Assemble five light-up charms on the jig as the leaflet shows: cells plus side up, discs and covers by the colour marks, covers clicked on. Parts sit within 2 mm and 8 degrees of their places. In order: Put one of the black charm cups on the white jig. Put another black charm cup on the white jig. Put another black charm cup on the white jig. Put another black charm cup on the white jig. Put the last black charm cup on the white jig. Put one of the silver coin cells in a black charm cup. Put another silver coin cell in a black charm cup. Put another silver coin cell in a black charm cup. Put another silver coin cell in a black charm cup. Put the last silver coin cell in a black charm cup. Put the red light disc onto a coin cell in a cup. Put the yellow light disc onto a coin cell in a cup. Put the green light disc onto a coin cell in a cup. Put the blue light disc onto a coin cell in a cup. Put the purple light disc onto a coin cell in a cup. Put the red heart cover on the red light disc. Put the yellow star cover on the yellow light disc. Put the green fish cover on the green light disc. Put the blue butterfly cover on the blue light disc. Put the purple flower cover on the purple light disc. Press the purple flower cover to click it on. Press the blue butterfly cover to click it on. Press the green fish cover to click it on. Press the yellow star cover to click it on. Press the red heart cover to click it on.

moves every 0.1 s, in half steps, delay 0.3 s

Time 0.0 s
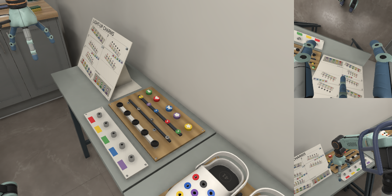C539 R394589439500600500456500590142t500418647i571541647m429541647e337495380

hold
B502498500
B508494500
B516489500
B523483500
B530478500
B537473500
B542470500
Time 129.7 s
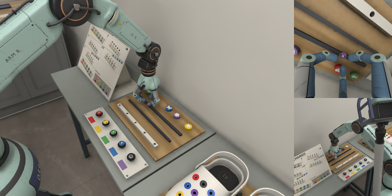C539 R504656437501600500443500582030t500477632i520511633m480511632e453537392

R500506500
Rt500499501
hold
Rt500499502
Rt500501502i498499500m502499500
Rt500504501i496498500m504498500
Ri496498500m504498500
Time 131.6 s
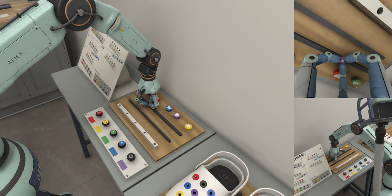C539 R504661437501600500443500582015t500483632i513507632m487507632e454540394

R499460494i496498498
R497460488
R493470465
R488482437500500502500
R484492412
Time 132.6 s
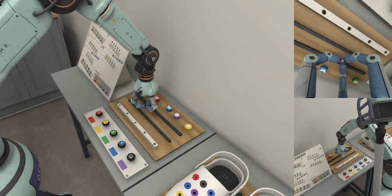C539 R500651418500600501443499582015t500483632i513507632m487508633e451525382

R478500387
R480502392
R481502398
R484502412
R488502439
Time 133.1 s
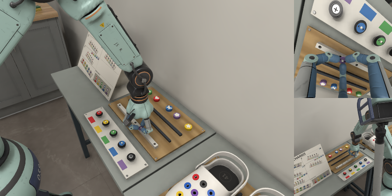C539 R495651387500600501442499582015t500483632i513507632m487508633e450516368

R495502465
R497500488
Ri497497498m504497497
R500500500
hold
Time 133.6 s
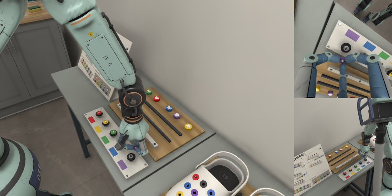C539 R492651367500600501443500582015t500483632i513507632m487508633e450512358

hold
R498500498
R494500497
R489502493
R483506488
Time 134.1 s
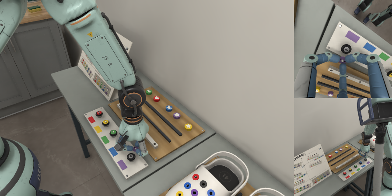C539 R491651366500600500442500582015t500483632i513507632m487507632e450512358

R483512488
R487518493
R492520497
R498520500
R500516500
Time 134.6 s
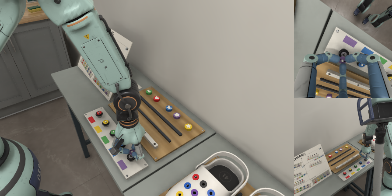C539 R488653364500600500443500582015t500483632i513507632m487507632e450512357

R500508500
R500502500
hold
hold
Rt500502499i498498499m502498499
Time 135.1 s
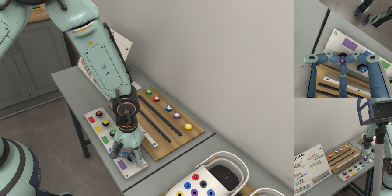C539 R488657364500600500442500582015t500483632i513507632m487507632e452514358

Rt500501500i499500500m501500500
Rt500498500i501501500m499501500
Rt500496500i503502500m497502500
Rt500493500i507504500m493504500
Rt500491500i510506500m490506500
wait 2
